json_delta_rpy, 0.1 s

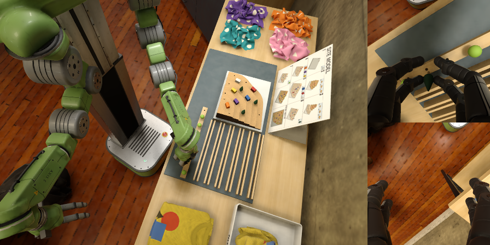R 268 -550 221, 0 0 -100, 54 84 0, 126, tips 18 -74 147, 18 74 147, -18 74 147, -18 -74 147. L 471 -101 62, 0 0 -100, 26 96 0, 14, tips 19 15 147, 18 -15 146, -18 -16 147, -18 16 147. Base. Camera 608 -349 1028, -22 37 -90, 84 55 1

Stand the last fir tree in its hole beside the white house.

{"left": {"position": {"x": -1.8, "y": 15.9, "z": 6.2}, "rotation": {"roll": 0.0, "pitch": 0.0, "yaw": -1.2}, "grip": 0.12}}
